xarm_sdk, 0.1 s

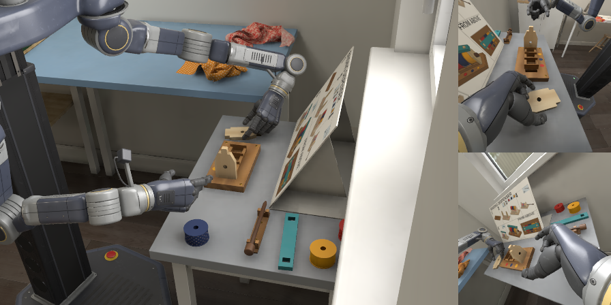R 407 68 133, -26 91 -33, 96 27 -1, 53, tips 15 0 124, 15 93 125, 6 43 74, -10 41 66, -21 40 59. L 334 454 21, -57 -31 -76, -48 88 0, 44, tips 15 -5 124, 15 -84 125, 6 -44 74, -10 -40 66, -22 -39 60. Base. Camera 1034 -723 895, -45 69 -57, 86 51 -5
right.set_servo_cartesian([407.0, 67.8, 133.3, -178.4, -70.7, 104.1])
right.set_gripper_position(472)
right.move_thumb(14.7, 0.0, 124.4)
right.move_index(14.8, 93.3, 125.4)
right.move_middle(6.3, 43.3, 74.0)
right.move_ring(-9.6, 40.5, 65.7)
right.move_little(-21.0, 39.5, 58.9)
left.set_servo_cartesian([334.1, 454.2, 21.2, 180.0, -40.5, -151.2])
left.set_gripper_position(386)
left.move_thumb(15.3, -5.5, 124.1)
left.move_index(15.2, -84.4, 125.1)
left.move_middle(5.9, -43.7, 74.2)
left.move_ring(-9.9, -40.3, 66.2)
left.move_little(-21.6, -39.1, 59.6)
base.move(0.0, 0.0, 0.0)

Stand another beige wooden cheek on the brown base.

right.set_servo_cartesian([406.6, 67.7, 133.5, -178.5, -70.8, 104.3])
right.set_gripper_position(471)
right.move_thumb(14.8, -0.4, 124.4)
right.move_index(14.9, 92.8, 125.4)
right.move_middle(6.3, 43.7, 73.4)
right.move_ring(-9.7, 40.5, 65.3)
right.move_little(-20.7, 39.6, 59.0)
left.set_servo_cartesian([334.2, 454.0, 12.2, 179.9, -40.4, -151.2])
left.set_gripper_position(313)
left.move_thumb(15.3, -11.5, 124.1)
left.move_index(15.2, -78.5, 125.1)
left.move_middle(6.0, -43.7, 74.3)
left.move_ring(-9.9, -40.3, 66.3)
left.move_little(-21.3, -38.9, 60.2)
base.move(-0.1, 0.0, 0.0)
